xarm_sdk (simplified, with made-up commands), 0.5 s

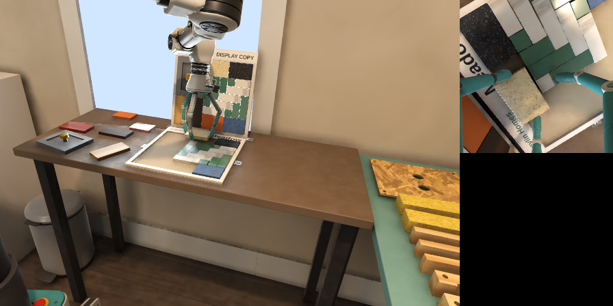R 431 -505 43, -15 4 -99, -23 97 8, 85, tips 0 -51 200, 36 20 199, -46 28 200. Base. Camera -523 -583 477, 88 -4 -47, -2 -100 5
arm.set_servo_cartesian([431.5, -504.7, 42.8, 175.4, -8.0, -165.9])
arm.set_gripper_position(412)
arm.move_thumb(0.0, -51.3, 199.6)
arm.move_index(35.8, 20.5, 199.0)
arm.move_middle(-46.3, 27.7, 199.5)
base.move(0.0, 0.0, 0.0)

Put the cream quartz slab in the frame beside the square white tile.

arm.set_servo_cartesian([431.6, -504.7, 33.7, 175.3, -8.1, -166.4])
arm.set_gripper_position(336)
arm.move_thumb(0.0, -45.1, 199.3)
arm.move_index(37.0, 21.4, 199.0)
arm.move_middle(-39.6, 19.5, 198.6)
base.move(0.0, 0.1, 0.0)
